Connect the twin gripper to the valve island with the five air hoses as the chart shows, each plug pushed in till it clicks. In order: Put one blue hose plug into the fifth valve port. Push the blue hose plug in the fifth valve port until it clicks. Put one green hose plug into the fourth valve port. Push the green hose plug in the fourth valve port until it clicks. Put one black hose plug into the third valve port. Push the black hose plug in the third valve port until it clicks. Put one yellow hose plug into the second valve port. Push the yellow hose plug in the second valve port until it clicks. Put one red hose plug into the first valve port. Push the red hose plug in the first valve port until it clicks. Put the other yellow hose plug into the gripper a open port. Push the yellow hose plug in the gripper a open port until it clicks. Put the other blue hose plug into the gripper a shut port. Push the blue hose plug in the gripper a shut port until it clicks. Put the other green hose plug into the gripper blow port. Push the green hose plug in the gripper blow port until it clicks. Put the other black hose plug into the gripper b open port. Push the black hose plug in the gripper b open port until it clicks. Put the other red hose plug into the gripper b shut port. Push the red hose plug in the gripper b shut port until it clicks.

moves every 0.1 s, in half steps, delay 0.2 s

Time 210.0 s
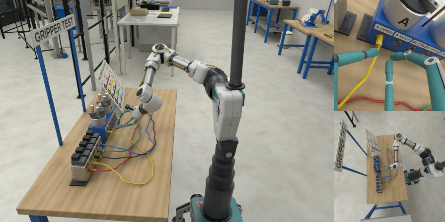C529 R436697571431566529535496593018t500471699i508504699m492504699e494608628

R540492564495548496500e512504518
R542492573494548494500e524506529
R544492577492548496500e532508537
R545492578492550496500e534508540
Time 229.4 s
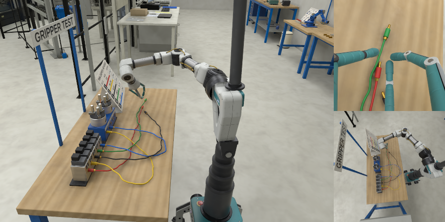C529 R459701671528580553592493462018t500471699i507504700m493505700e524622654

hold
hold
hold
R507506510500494500500e507498503
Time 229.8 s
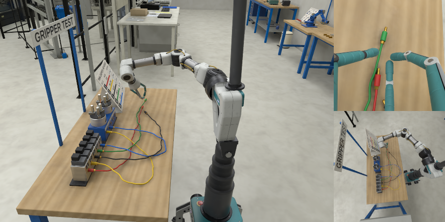C529 R461703675531580551590493457018t500471699i507504700m493505700e524622654

R512516526500490500500
R522532550501482502500
R528544568501478502500
R529550569503476501500
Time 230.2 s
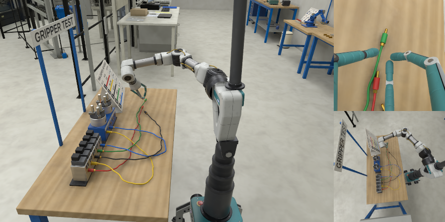C529 R461705677529580552591493460018t500471699i507504700m493505700e525622655

R524550558502480499500
R515548538
R510542522500494500500
R506534508
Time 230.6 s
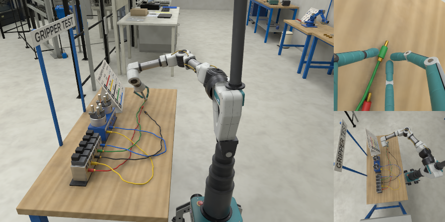C529 R465714689523580556596493471018t500471699i507504700m493505700e532625658

R504524502
R503514498
Rm499500500
Rm496499501
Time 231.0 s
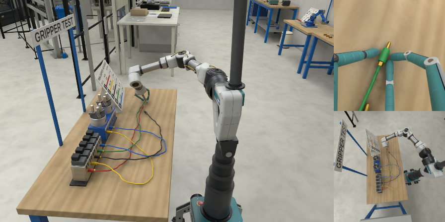C529 R466719691522580556596493473017t500471699i507504700m494505699e533626658

Rt500499501m495499501
Rm493498502
Rt500499502m491498502
Rt500505500i495497500m503497501
Rt500506500
Rt500507499m504498500
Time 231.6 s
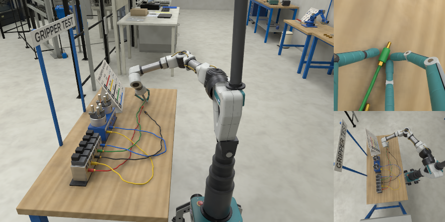C529 R466719691521580557596494473017t500471700i507504700m494504699e533627658

hold
Rt500506500
Rt500508497i487494494m511494495
Rt500525491i467482481m531482482
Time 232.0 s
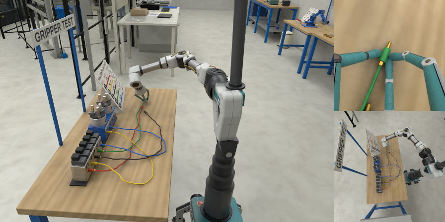C529 R465720691521580557596494473011t500476700i506502701m496502700e533627658

Rt500540482i451473464m548472465
Rt500543480i446471459m552470460
hold
hold
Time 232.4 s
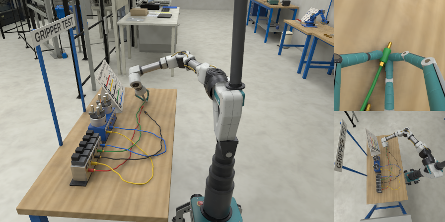C529 R465720691521580556596493473005t500480697i504501699m498502699e533627658

R506484498500498500500t500540482
R506466498500496500500
R504434495500490500500t500537484i450472463m548471464
R501412487500486500500t500530489i458476473m540476473
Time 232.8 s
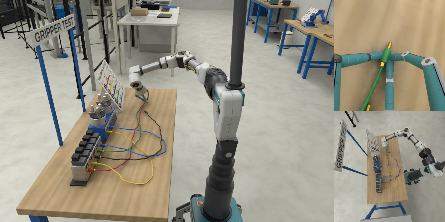C529 R466720691521580556596493473004t500481697i504501699m498502699e533627658

R497410471500482500500t500528490i460478475m538477475
R494424451500476500500
R490450430502468499500
R486472418502460499500e513492506
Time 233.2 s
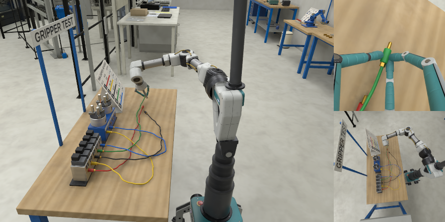C529 R465708689517580557598493480005t500481697i504501699m498502699e539625660

R485486402502456499500
R480494391500454500500
R480498383500454500500
R478498380498452501500t500530488i457476472m541476472
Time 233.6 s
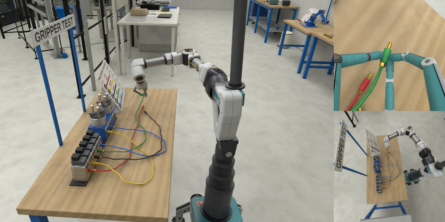C529 R462702677504580560600493502005t500481697i504501699m498502699e542623661

R479498382500452500500t500535485i453474467m545473467
R477498383500452500500t500530488i457477472m540476472
R477500383500452500500t500534486i453474467m545473468e472492490
R477500383498452501500t500530489i457477473m540476473e474490491
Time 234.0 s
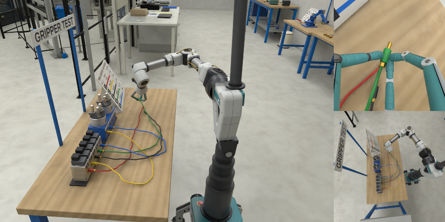C529 R456702655485579559594493533005t500481697i504501699m498502699e538623660

R478498385498452501500t500534486i453474467m545473468e470488487
R478498385498452501500t500539483i449472462m549471462e470490487
R477498386500452500500t500534486i453474467m545473468e466496484
R476498384498452501500t500538483i449472462m549471463e465494483
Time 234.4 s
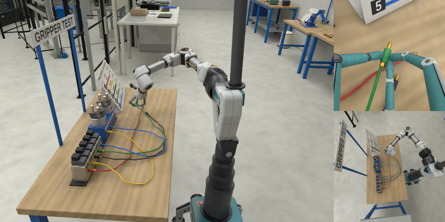C529 R451702637471579554583494555005t500481697i504501699m498502699e534621659

R478498385500452500500t500540482i447470460m551469460
R477498386498452501500t500536485i451473465m547472465
R478500387500452500500t500540482i447470459m551469460
R478500395498454501500t500536485i451473465m546472466
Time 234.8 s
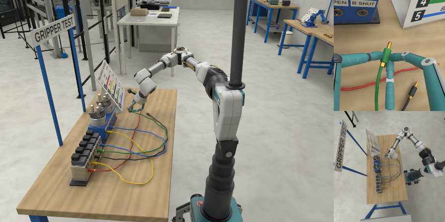C529 R446702617457579543565494576005t500481697i504501699m498502699e527620655

R478502413498456501500t500529489i458477473m539476473
R476504435498462501500t500530489i457477472m540475473
R463514452500468500500t500528490i460478475m538477475
R450524464500472500500e481500489
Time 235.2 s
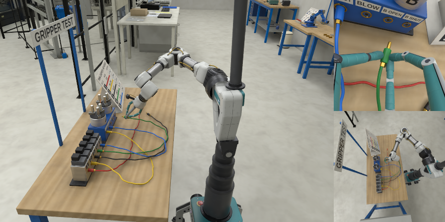C529 R441703599447579530542494591005t500481697i505501699m498503699e520619652

R448528477500478500500
R457524490499484503500
R476514497499490503500
hold
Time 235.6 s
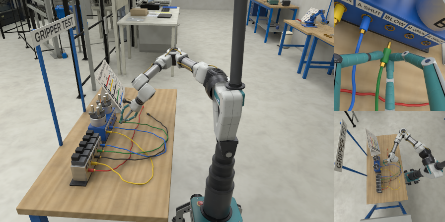C529 R433706592443579521526493596005t500481697i505501699m498503699e516619649

hold
hold
hold
R491496501
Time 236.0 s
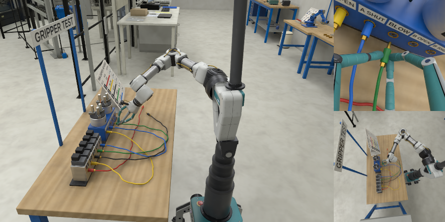C529 R429709591441579518522494597005t500481697i505501699m498503699e516620649

R481494503501498497500
R475494502
R477494501
R480496499
R483496499
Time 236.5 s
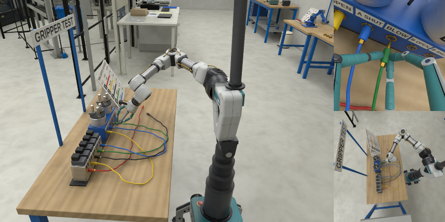C529 R427708592442579518521494598005t500481697i505501699m498503699e515620649

R481496501
R483496499
R486496500t500532487i455475470m543474470
Rt500536485i451473465m547471465
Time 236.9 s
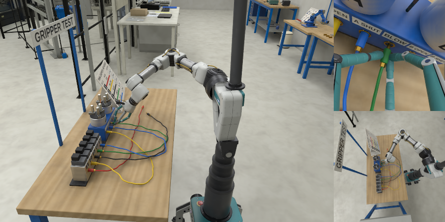C529 R423708592442580518520493598005t500481697i504501699m498503699e513619648

R494498499t500540482i447470460m551469460
hold
hold
Rt500492500i503503500m494502500
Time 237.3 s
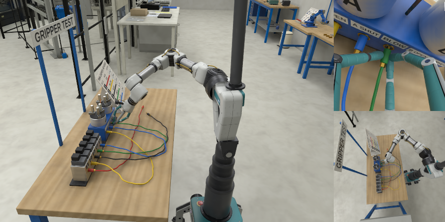C529 R422708592442580517520493598004t500481697i504501699m498503699e513619647

Rt500487500
Rt500485500
Rt500492502
Rt500504501m499500501
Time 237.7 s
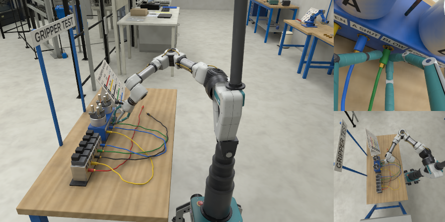C529 R421708592442579517521494598016t500472696i506503699m493504699e513619647

Rt500508500
Rt500507499m500499500
Rt500502500
Rt500499501
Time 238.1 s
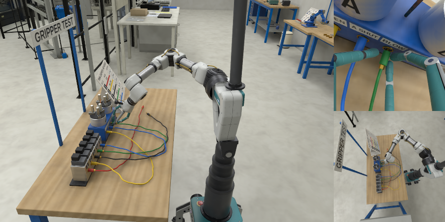C529 R421708592442579518521494598017t500473698i507504699m492505700e513619647

hold
hold
R511498498501500504500t500502501m501500500
R518498498501498509500
R528500498503498512500t500502501
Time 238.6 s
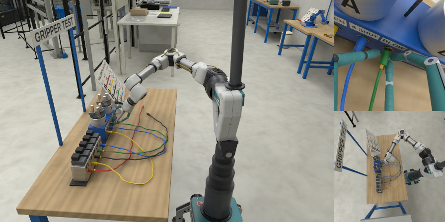C529 R421708592442579518521494598016t500474698i507504699m492504699e513619647

R532500498504496517500t500503500
R533502495504496517500t500504500
R528502496504496517500t500504500
R522502493504498517500t500499500
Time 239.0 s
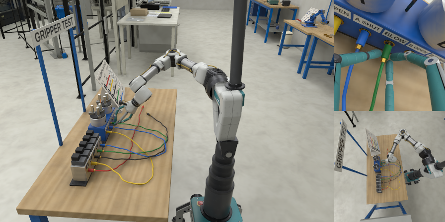C529 R425708592436574518520494598013t500477699i507504699m493504699e515621649

R514500493504498517500t500503499i495497498m505497498
R512500492503498515500t500508498i489493496m511493496
R511500495503498512500t500503501i501500501m499500501
Rt500501501m498502501
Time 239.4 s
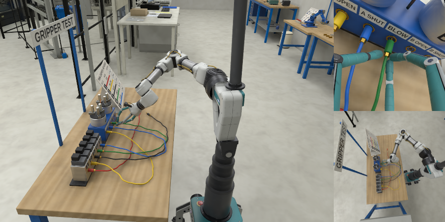C529 R428709591429568518518493598008t500481699i505503698m495503699e518623651

R505498497t500502501
Rt500504500
R501498497t500504500
R493496497t500505500
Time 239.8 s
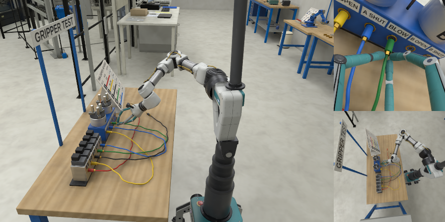C529 R429709591426564518518493598007t500485699i507503700m493504699e518624651

R486496500t500505500e496492498
R477494501t500501499i498499499m501499499
R471494503t500506498i491495497m509494497
R466492503t500511496i487491495m516490494
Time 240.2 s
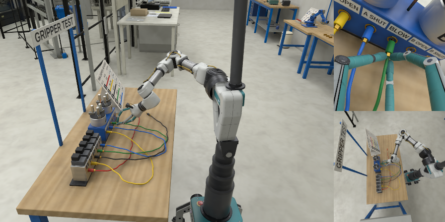C529 R428709591426565518518493598005t500488700i506504699m493505700e517624650

R462492504t500514495i485490493m519488491
R456492506m517489492
R457492507
R459492508
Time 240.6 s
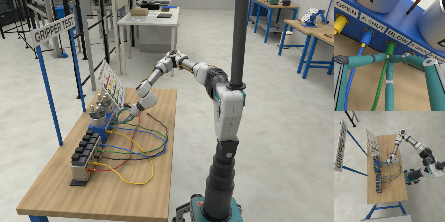C529 R425708591426565518517493598001t500489698i501503697m495504699e516623650

R461492509
R469494508i487489495
R479494509
R492498506
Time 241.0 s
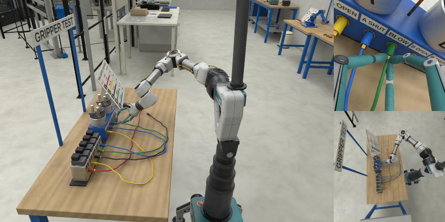C529 R425708590427566517517493598001t500490697i501504696m494504699e516623649

R502500503
R511500502501502504500
R517502501
R517500501
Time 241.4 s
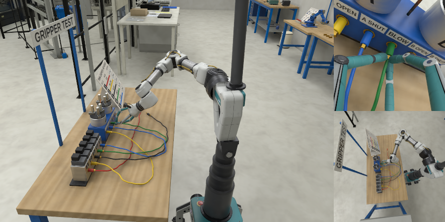C529 R425708591426565518517493598001t500489698i502504697m494503700e516623650

hold
hold
hold
Rt500494501i506501502m498502500
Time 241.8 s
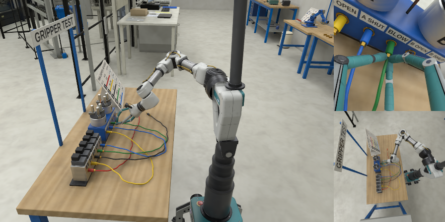C529 R426708591425564518518493598001t500489698i502503698m495503700e517624650

hold
Rt500495500
Rt500495500
R501498497t500494500
Rt500494501
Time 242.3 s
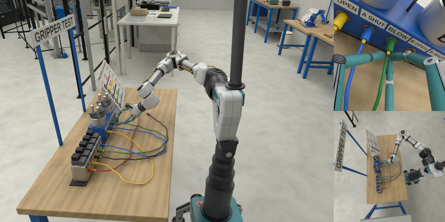C529 R427709591425564518518493598009t500483699i507504700m493504700e517624651

Rt500494500
Rt500494500
hold
hold
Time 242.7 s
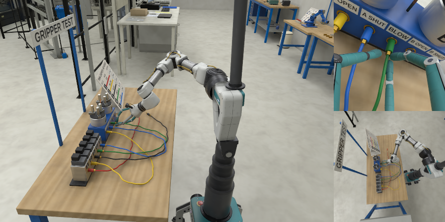C529 R427709591425564518518493598015t500475700i507504700m493504700e517624650

hold
R508484497
R515468497
R529448497499504498500e523478513
R545436499498510497500
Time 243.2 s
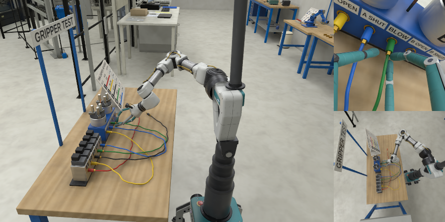C529 R428708591425564518518493598018t500471699i507504700m493505700e518624651

R563442508497518495500
R575454522496526493500
R579470536496534491500
R578478542495540489500
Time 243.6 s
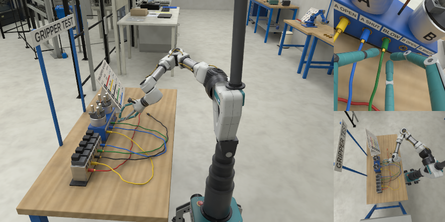C529 R434700591427565521522494597018t500471699i508504700m493505700e521620652

R581484549494544487500
R586486553494546487500
R589488558494548487500
R590488560494548487500
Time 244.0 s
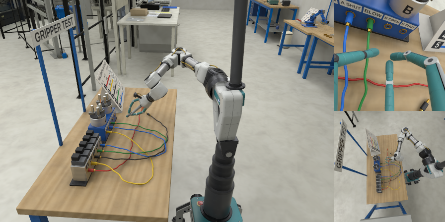C529 R448696599437570533542496591018t500471699i508504700m493505700e525620655

R584490554491548487500e543502517
R579494551492546488500e541500518
R575504548495540489500
R574514547496532491500
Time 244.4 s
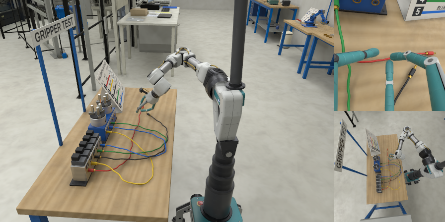C529 R463695610453576544565496576018t500471699i508504700m493505700e532621658

R577524547497524492500
R577532543497520492500
R565532536498516494500
R547526524
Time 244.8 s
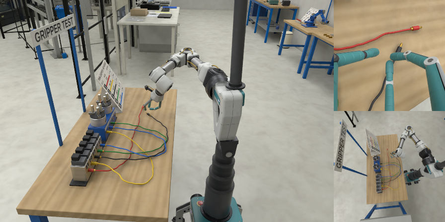C529 R477697619467580550579494561018t500471699i508504700m493505700e540622661

R528516513499506498500
hold
hold
hold
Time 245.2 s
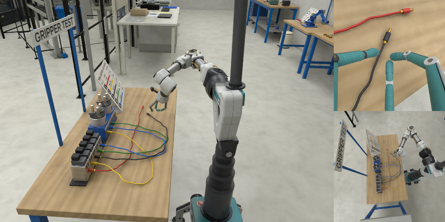C529 R487702625473582551583493556018t500471699i508504700m493505700e549626663

hold
R492506510
R481516522
R467532544500498500500
R456544556501496502500
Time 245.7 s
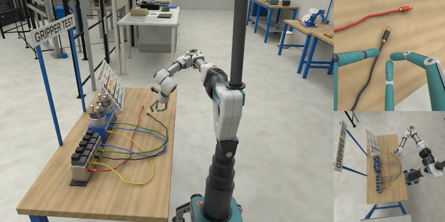C529 R486703625473582551583493555018t500471699i508504700m493505700e550626663

R456552560
R461554553501496502500
R473552535
R484546520
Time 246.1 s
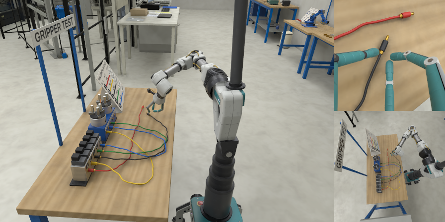C529 R480710633473582551582493556018t500471699i508504700m493505700e553627664

R494536506
R498526501
R502514499
Rm498500500
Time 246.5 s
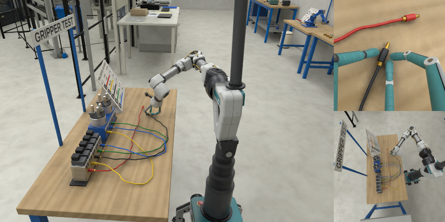C529 R476718639472581551582493557018t500471699i508504700m493505700e552628664

Rt500498501m496499501
Rt500497501m494499501
Rt500496502m492498502
Rm491498502
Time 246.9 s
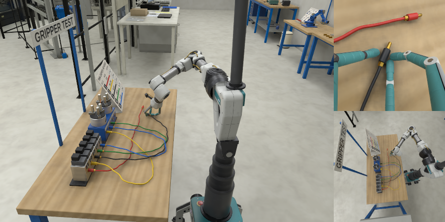C529 R476720638471581551582493557016t500472699i508504700m495505699e552628664

Rt500505500i495498500m503498501
hold
Rt500506500
Rt500505500m503499500
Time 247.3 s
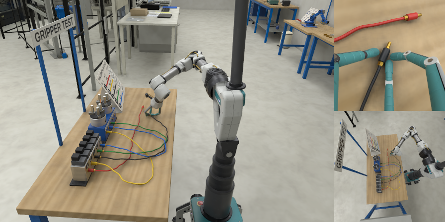C529 R476719638471581551582494557015t500472700i507503700m494503699e552628664

Rt500505500
Rt500506500
hold
Rt500509497i487493494m512493494
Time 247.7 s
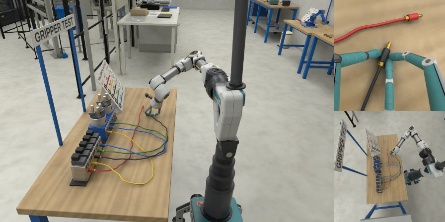C529 R475720638470581550582494558011t500476700i506503701m496502700e552628664

Rt500526490i467481481m532481481
Rt500540481i450472464m548472464
Rt500543479i446471459m552470459
Rt500542481
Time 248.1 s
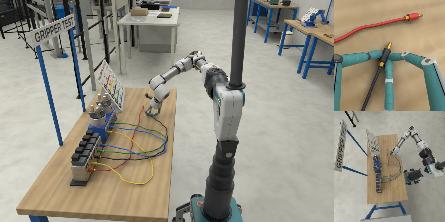C529 R475720638471581550582494558006t500479699i505501700m497502699e552628664

Rt500540482m551469460
hold
hold
R503486498
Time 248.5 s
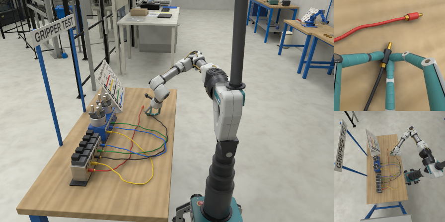C529 R476720639471581551582493557005t500482697i504502699m498503699e552628664

R503466498499498498500
R501436497500496500500t500537484i450471463m548470464
R497414495500492500500t500529489i457476472m540474473
R479410483501484502500t500527490i460477474m538476475
R458422470500474500500
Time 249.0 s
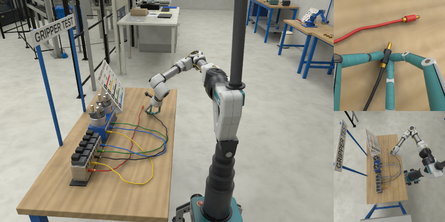C529 R476716639471582550581493558005t500482697i504502700m498503699e554628664

R433448453500464500500
R416474438501458502500
R407490425501454502500e432484488
R407496415501452502500e427480484
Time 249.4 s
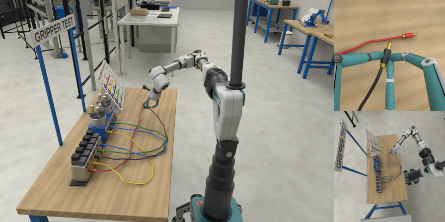C529 R469703634465582546573493568005t500482697i505502700m498503699e555627664

R413498409499452503500
R419500407499452503500
R428502413499454503500
R433506424499456503500
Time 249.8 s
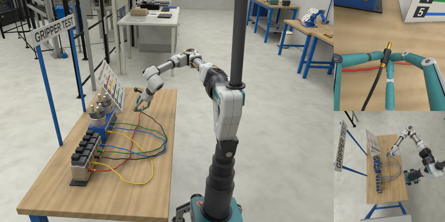C529 R452702620453581535552493585005t500482697i505502700m498503699e542623661

R433516443499466503500
R433524461498476501500
R440528478498486501500
R455524489498490501500
